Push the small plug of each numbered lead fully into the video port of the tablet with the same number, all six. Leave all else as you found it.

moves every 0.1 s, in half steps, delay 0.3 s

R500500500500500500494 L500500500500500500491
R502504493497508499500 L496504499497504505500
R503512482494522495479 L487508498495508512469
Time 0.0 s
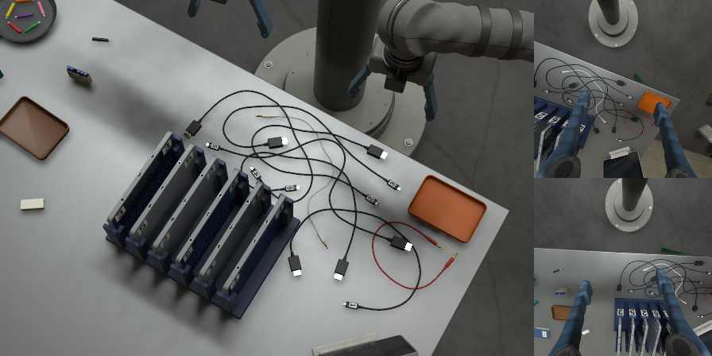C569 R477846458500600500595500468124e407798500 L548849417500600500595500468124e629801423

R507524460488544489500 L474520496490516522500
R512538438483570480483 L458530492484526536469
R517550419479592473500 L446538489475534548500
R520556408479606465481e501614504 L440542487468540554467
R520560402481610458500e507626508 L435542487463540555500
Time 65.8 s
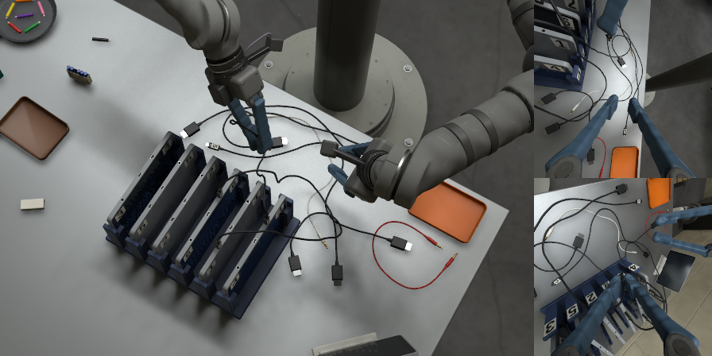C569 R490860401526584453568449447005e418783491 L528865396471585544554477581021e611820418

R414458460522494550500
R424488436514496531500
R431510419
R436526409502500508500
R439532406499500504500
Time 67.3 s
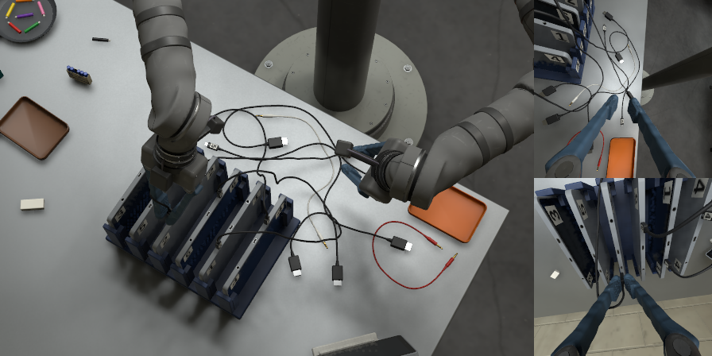C569 R451856368482594471585500448005e451785469 L532863395471585544554476581021e614818419

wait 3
R501504502
R501510504
R501514504
R501516504
R501518502
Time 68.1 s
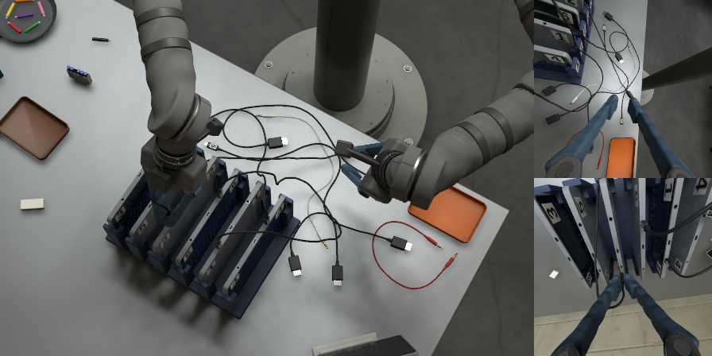C569 R451857367482594471585500448005e451786469 L532863395471585544554476581021e614818419

R501516502
R500514500
R500512500
R500516500
R500518500
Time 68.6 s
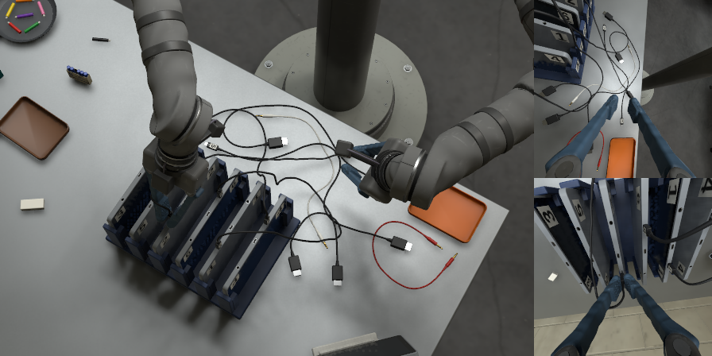C569 R451860368482594471585500448005e451787469 L532863395471585544554476581021e614818419

R500520500
R500520500
R500520500
R500522500
R500522500
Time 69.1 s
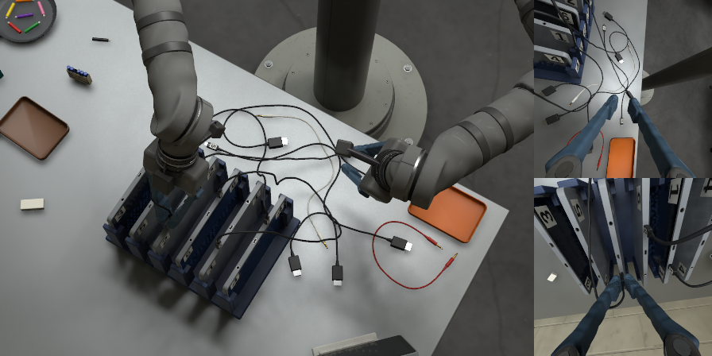C569 R451861368482594470585500448005e450787469 L532863395471585544554476581021e614818419

R500518500
R500520500
R500522500
hold
hold
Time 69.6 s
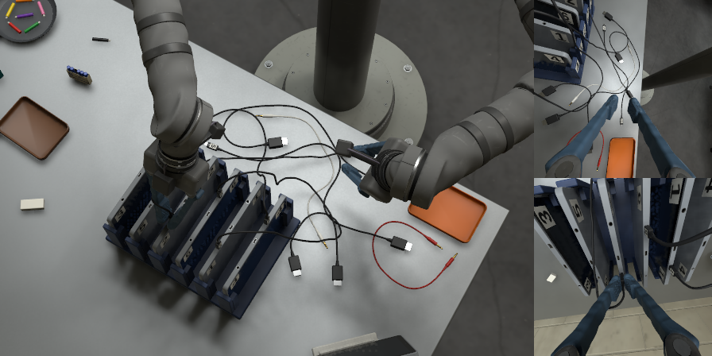C569 R451862368482594470585500448005e450788469 L532863395471585544554476581021e614818419

R500512500
R500504500502500499521
R500502500
hold
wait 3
R501498502
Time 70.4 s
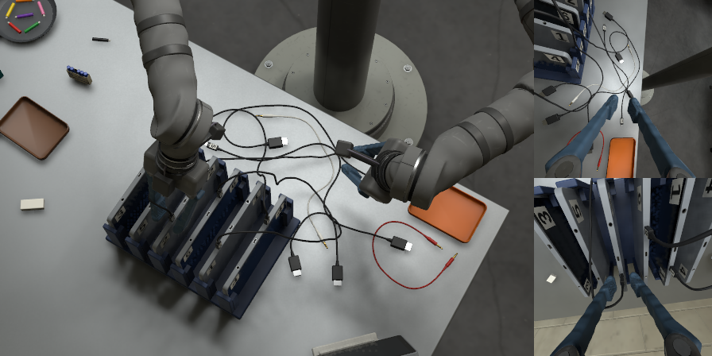C569 R451862368482594471585500448027e450788468 L532863395471585544554476581021e614818419

R504498505
R506496513
R513492523
R518484530
R518468532
R516448526
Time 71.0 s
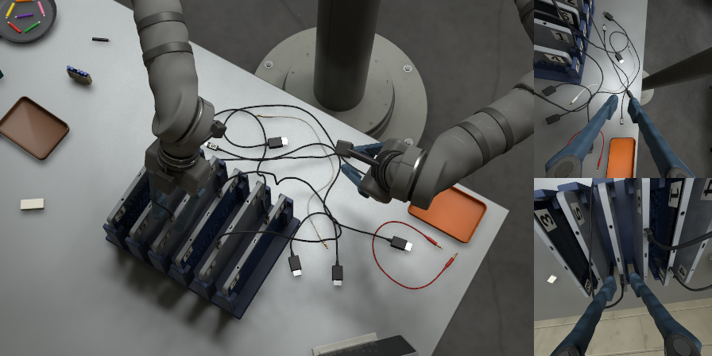C569 R452862369482594471585500448027e450787469 L532863395471585544554476581021e614818419

R510426518
R508412512
R512414517
R521430533 L498500501
R534454556 L481500506498496501500
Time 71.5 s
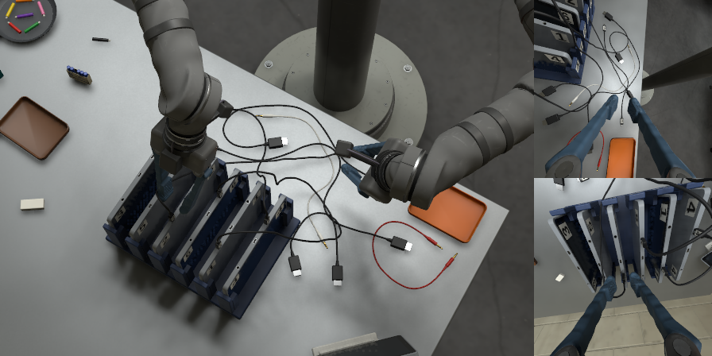C569 R455853374482594470585500448027e446779473 L532863395471585544554476581021e614818419

R544474576 L459500515496492501500
R555488590 L421502529492488500500e470528497
R558498599499498498500 L387502539488482502500
R551506606501492497500 L360502549486478502500
R537516612503482495496 L345500554484474503500
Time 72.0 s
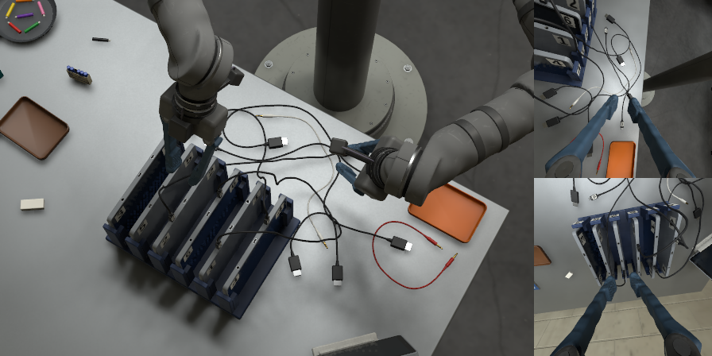C569 R460841382482594470585500448027e444767479 L529863395470585543553477582021e614818419

R513530624503466491500 L339504556483474505500
R493546632502450487493 L339512556483474507500e404540502
R474556640499436484500 L343532555485474507500e403550511
R466562642497430482490 L351552554486474509500
R462564641494428481500 L360572549488476508500
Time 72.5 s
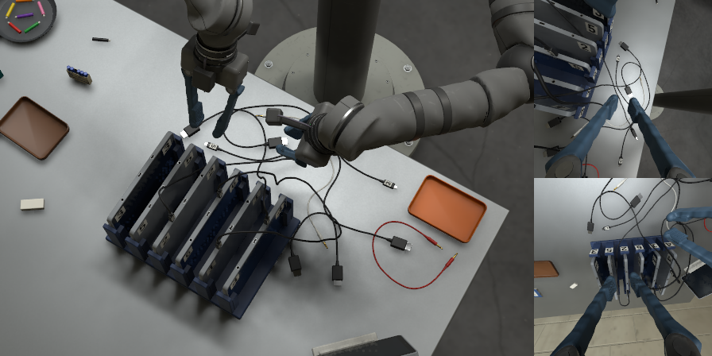C569 R468844406488594469591498459027e434759491 L499864406463589528539487591021e600825418

R464562633490432482500e380578646 L370586546488478508500
R470550608490444486500e411570626 L392586537490482507500
R481536579491460490500 L419578529491486505500
R491520545494476495500 L453556517
R494512523 L477538507
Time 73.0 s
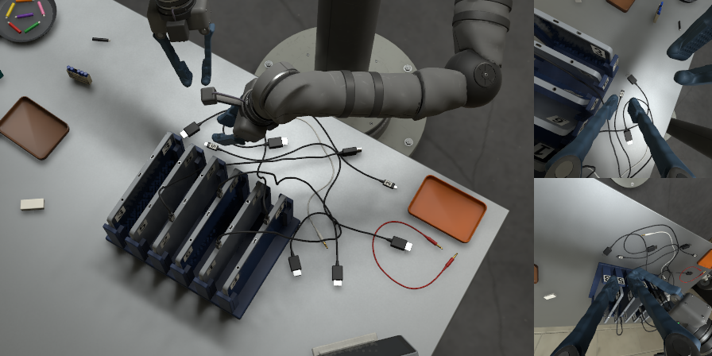C569 R461856434515592465599486505017e405770518 L470876416456589514523496597021e581835421

R498504507 L492520502499498503500
hold
hold
L500500500
R500500500
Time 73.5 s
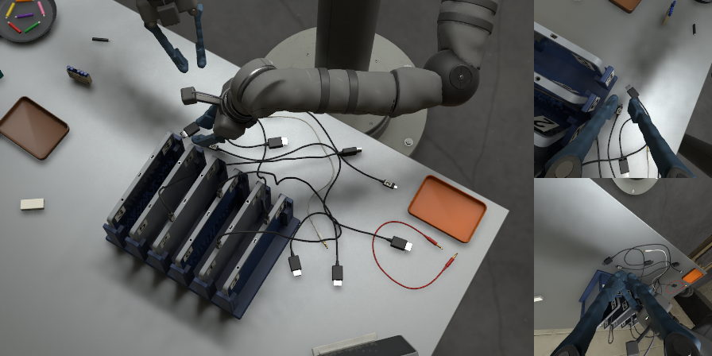C569 R460859442523591464597484520017e398777531 L461885419454588509519500598021e573842425

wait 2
L500512500
L500526500
L500544500499502498500
L499554498
L499552498
L500544500
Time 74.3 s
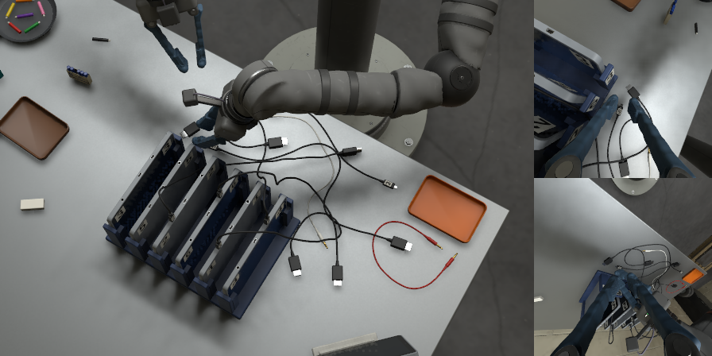C569 R460859442522591464597484520017e398777530 L461888419453588509518500598021e573843425

L502532499
L502522499
hold
L500506500500500500480
Le499510504
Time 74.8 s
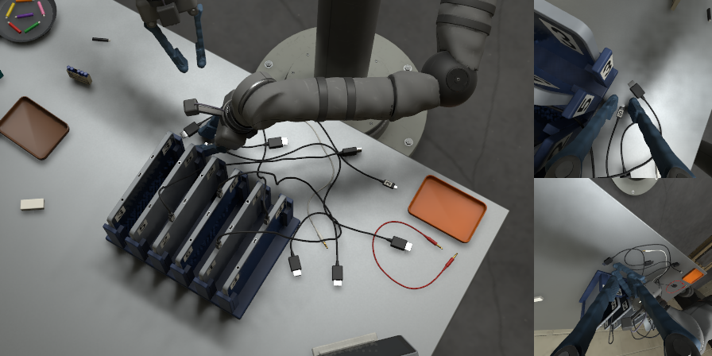C569 R460859442522591464597484520017e398777530 L462897419454588509519500598021e573848427

hold
hold
hold
hold
L500502500
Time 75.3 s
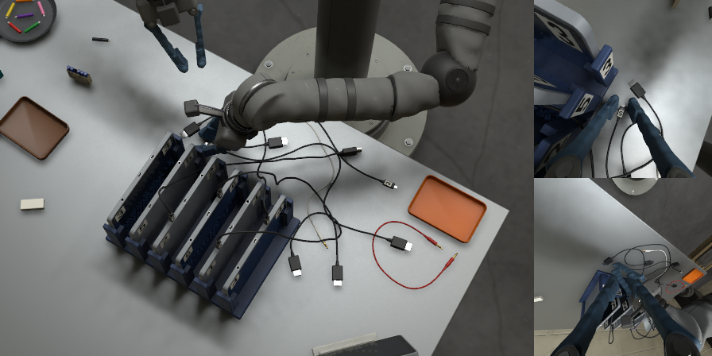C569 R460859442522591464597484520017e398777530 L462897419454588509519500598011e573849428

L500494500498502501500
L500484500496506501500
L504458499487518506500
L508432498476536510500
L513412496460558514500
L515404495445576519500
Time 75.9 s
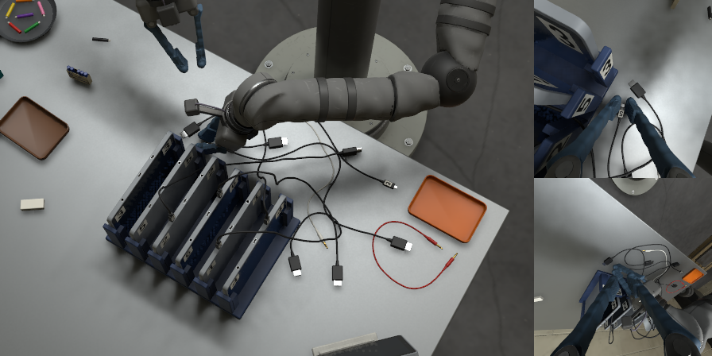C569 R460859442522591464597484520017e398777530 L462896419454588509521501598009e573849428

L519408494433590519500
L522416495424598519500
L524430495420600518500e558454478
L524448495415600516500e562464485
L524470495412598515500
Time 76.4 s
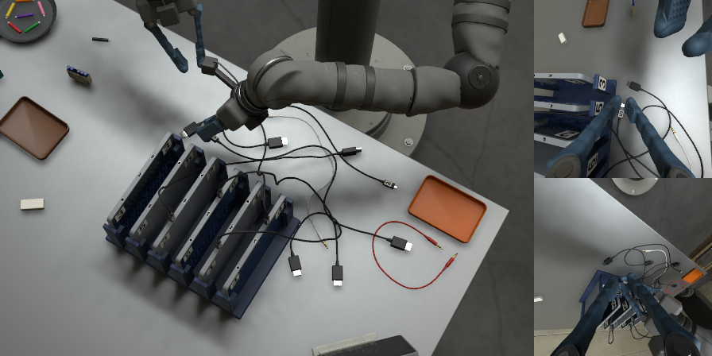C569 R460859442523591464597484520017e398777530 L464879418446584502559536572009e580839422

R501500497 L523488493409596511500
R507504489 L523500493407594510500
R518508476 L523506493404592509500
R531514453 L525506494401590505500
R546520433502500499500 L525508494399586504500
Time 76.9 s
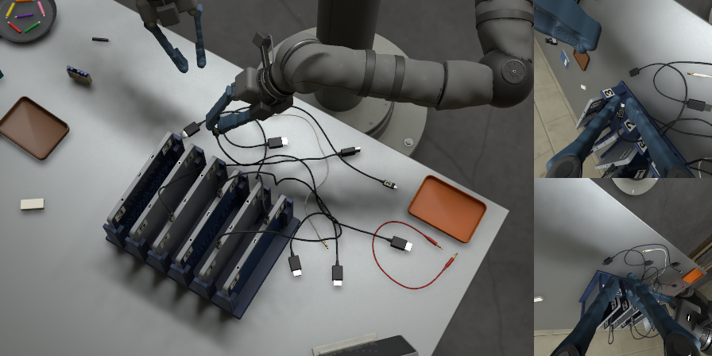C569 R460859442523591464597484520017e398777530 L469871417436576493576563487009e593831419

R554524418 L524506495400582502500
R558524415 L522506495404574500500
R547522429 L518504497420558499500
R536514447497500499500 L514504498441542499500
R520508471 L508502498466524498500
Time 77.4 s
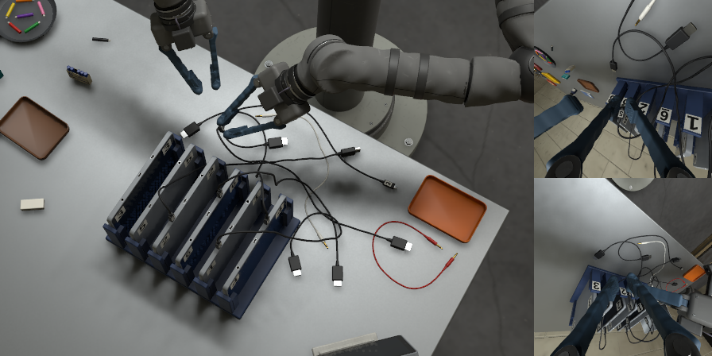C569 R466862432523591465597483520017e402776518 L474872416427567486546533418009e604826418

hold
R503500495
hold
hold
hold
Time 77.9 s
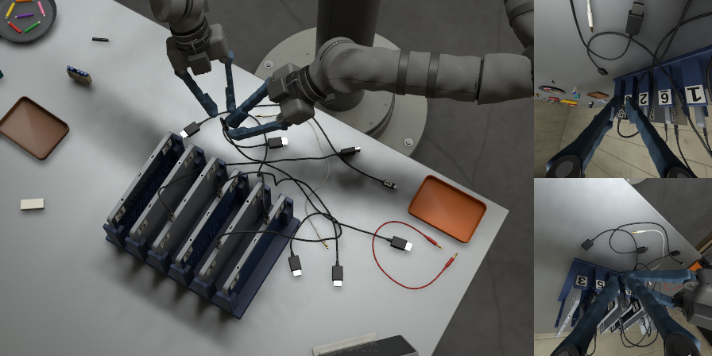C569 R473865422523591465597483519017e408778506 L476872415423561482519495402009e609822418

R501502496
R503502489497502499500
R504504480496502499500
R504506474493502498500e509502487
R505506469491502499500 L500500500498500501500
R505506467491502499500
R505504469491502499500
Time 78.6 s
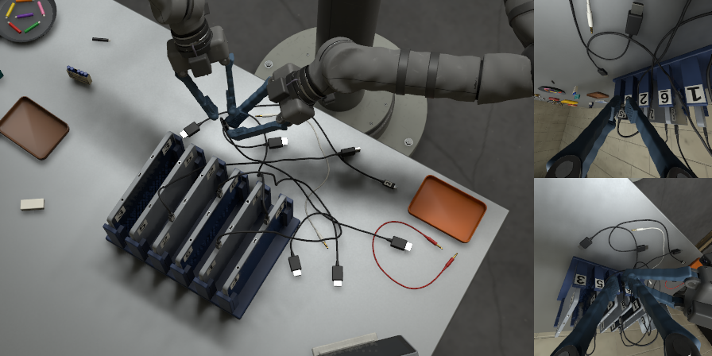C569 R473865420523590464597483519017e409778505 L476872415423561482519495402009e609822418

R504504474
hold
R502502485496502499483 L496496514
hold
R501502489496502501500
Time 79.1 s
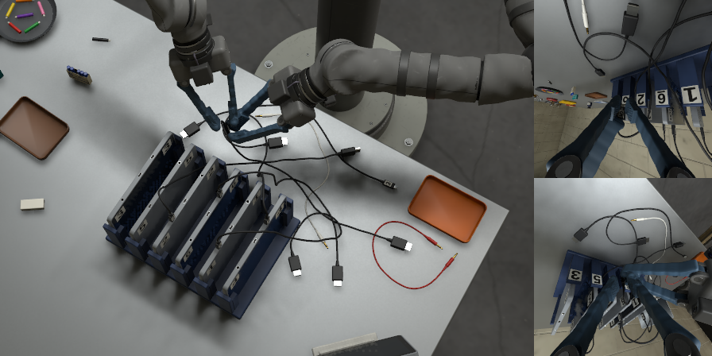C569 R474867416524588460597483519017e410779503 L477873413423561481520494402009e609823418

hold
hold
hold
L500500500500500500511
hold
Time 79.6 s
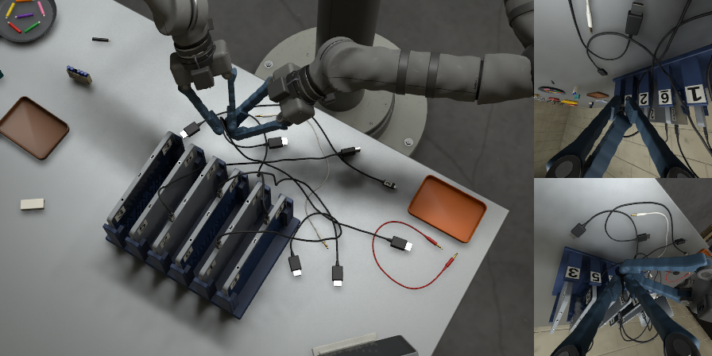C569 R475867413524587458597483519005e410780502 L476873415423561482519494402009e609823418

hold
hold
L502502499
L506508498
R499498498502502499500 L514514498
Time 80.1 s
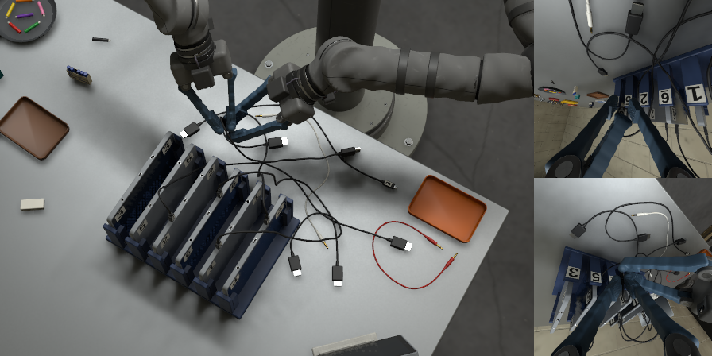C569 R475867414523587458597483519005e410780502 L476873415423561482519494402020e609823418

R492488496504510501500 L531518499
R481474493509524503500 L551516497
R464452486516546510500 L578500495
R447432479521566514500 L599480495
R435418472522580518500 L613462492
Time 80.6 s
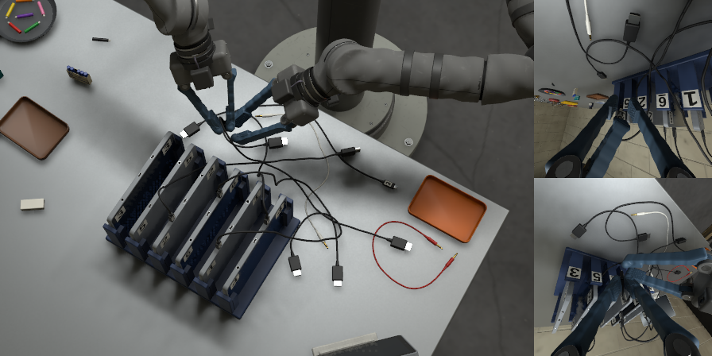C569 R474866413522588458597483516005e411779502 L479875415423561482519494402020e611824419

R427414466519586521500 L615454492
R419430454512576519500 L596460493
R414454439507560517500 L572470497
R411484421504536511500 L539482498
R413508410
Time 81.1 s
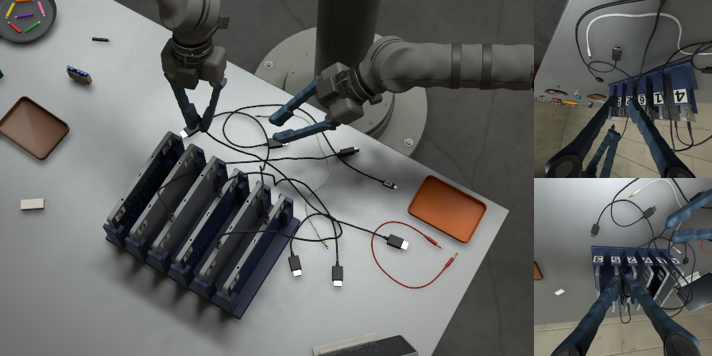C569 R462852408495594466594493467005e421766498 L500870414423561481519494402020e630819424

R427520412
R440524420 L502500499
R458522431
R468518439
R478518442498500501500
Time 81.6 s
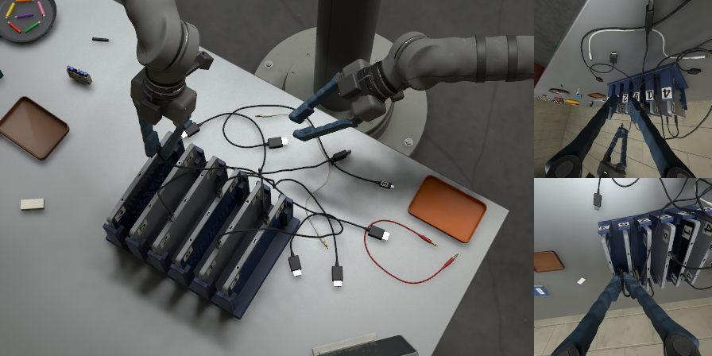C569 R446850392483594472585500448005e430767488 L506866413423561482519494402020e639815428

R483516445
R490516449
R498514454
R504510465
R505508475
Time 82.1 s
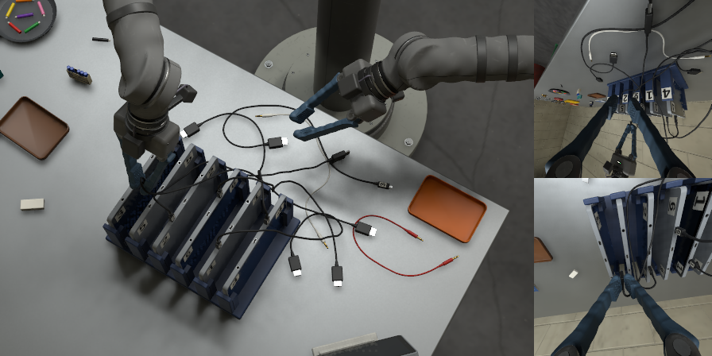C569 R440854380483594471585500448005e435776480 L507867413423561482519494402020e640815429

R504504486
hold
hold
R499500498
hold
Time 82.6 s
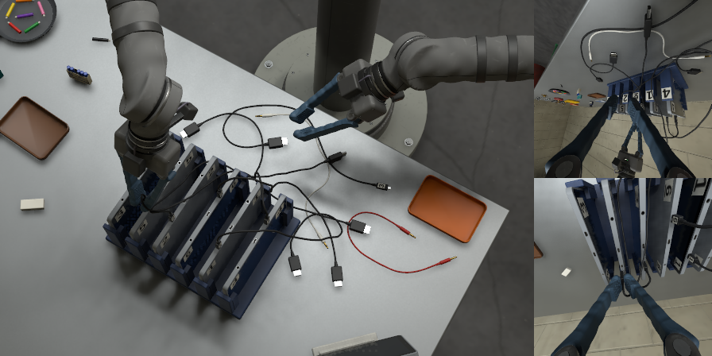C569 R440856374482594471585500448005e441782475 L507867413423561482519494402020e640815429

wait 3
R503506501
R503512503
R503516503
R501516502
R500514500
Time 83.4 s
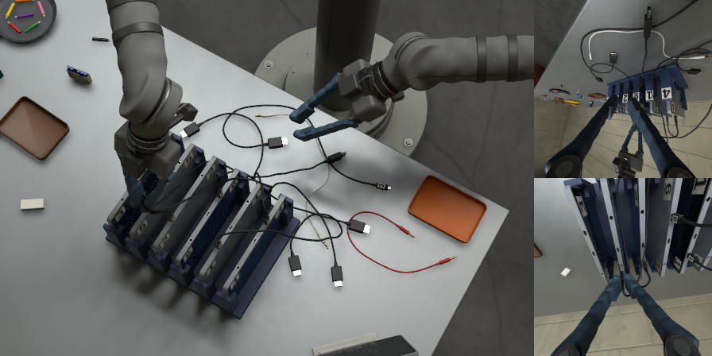C569 R440856373482594471585500448005e441782474 L507867413423561482519494402020e640815429

R500514500
R500514500
R500516500
R500516500
R500520500
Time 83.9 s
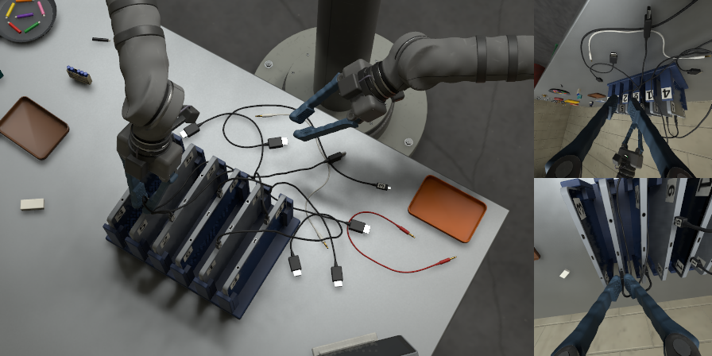C569 R441859374482594471585500448005e440783474 L507867413423561482519494402020e640815429

R500522500
R500524500
R500524500502500499500
R500522500
R500524500
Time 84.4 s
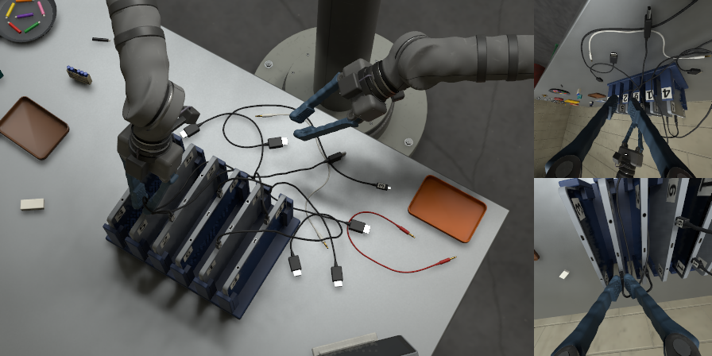C569 R441860374482594470585500448005e440784474 L507866413423561482519494402020e640815429

hold
R500522500
hold
hold
R500512500
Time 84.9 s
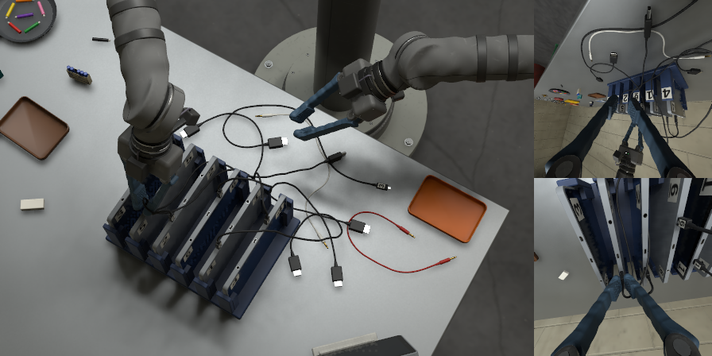C569 R441861374482594471585500448005e440784474 L507866413423561482519494402020e640815429

R500504500502500499521
R500502500
hold
hold
hold
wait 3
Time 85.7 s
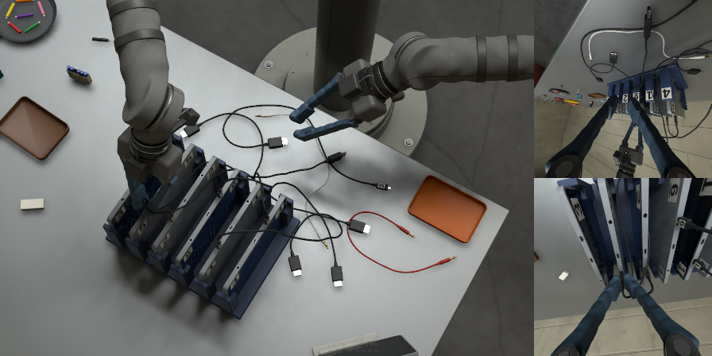C569 R441861374483594471585500448005e440784474 L507866413423561482519494402020e640815429

R501498502 L500500500502498499500
R504498505 L508502498512492498500
R508498512 L515504493524482495500
R513496523 L531510486543464489500
R518492532 L543514483559448482500
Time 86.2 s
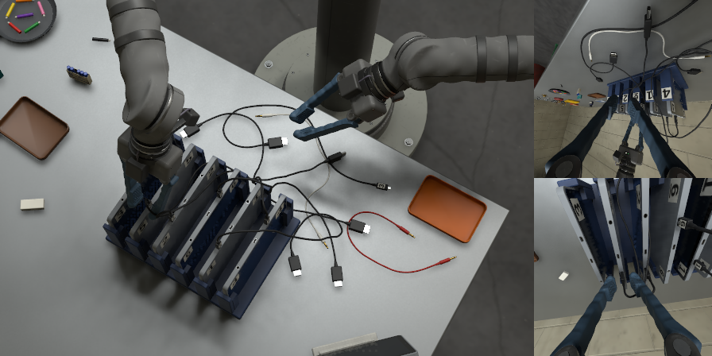C569 R441861374483594471585500448027e440785474 L507867413423561482519494402020e640815429

R519480536 L554516479571432478500
R520464531 L560518477574420475500
R513444523 L564518476571412474500
R509424514 L564518476567408473500
R508416512 L564520476561404473500
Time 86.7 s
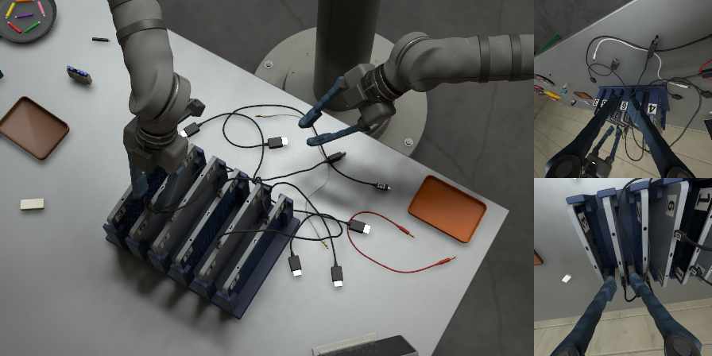C569 R443860378482594471585500448027e437780477 L513869411433572483544520413020e639813428

R511418515 L564518476556400472500
R521436533 L564518476549396470500
R532456555 L564516476543394470500
R544476574 L563516474534392468500
R552490587 L565516474527390466500
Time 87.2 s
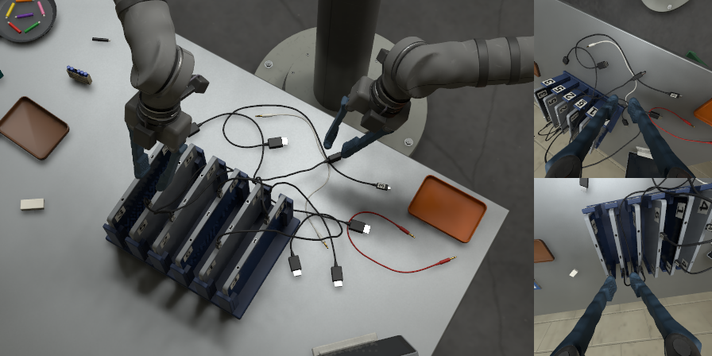C569 R446846382483594471585500448027e437771481 L526872405458590486589537474020e636809426

R558498593499500498500 L566516476521388466500
R564506593500500492497 L564518476515388466500
R576516583496502480500 L560524477508390464500
R589530573491504465495 L556536477501394464500
R604546560488506447500 L546542480497412470500
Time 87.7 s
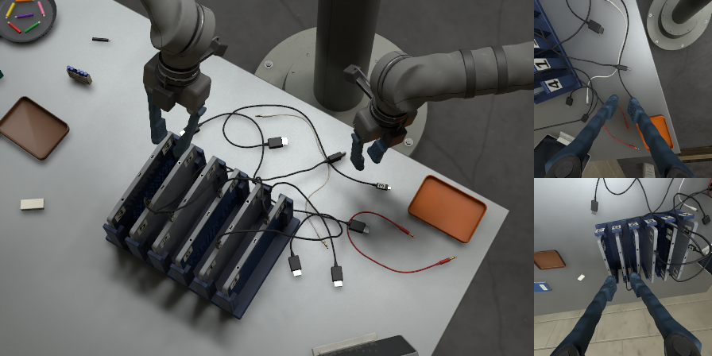C569 R454840396482594471585500448027e432762490 L539876400489599490584515552020e628806423

R617556552483508432495e411576538 L537546484495434476500
R623560546483508424500 L525538492495460485500
R626560543483508419497 L515528495
R624558541486506421500 L508514498
R615554540487506424500
